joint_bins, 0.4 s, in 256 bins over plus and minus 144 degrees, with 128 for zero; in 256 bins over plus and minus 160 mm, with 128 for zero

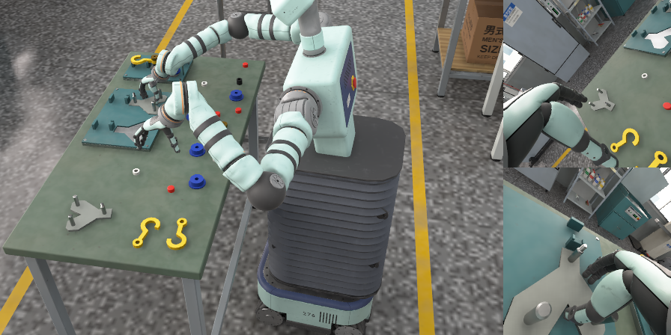R joints 87 35 -78 70 71 -82 112, 681 -109 830, 4 8 -100, 91 -41 0, 49, tips 13 7 105, 18 69 105, 4 68 105. L joints -10 89 57 119 125 -107 61, 392 428 1088, 0 0 -100, -100 0 0, 81, tips 13 10 103, 18 -89 104, 3 -89 105. Torso joints 185. Base. Camera -159 1465 2022, 21 -72 -66, -96 -26 -2

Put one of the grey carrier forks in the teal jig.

128 128 128 127 128 128 127 152 128 129 128 128 128 128 128 128 128 128 128 128 128 128 128 128 255 128 128 128 128 128 128 128 128 128 128 128 128 128
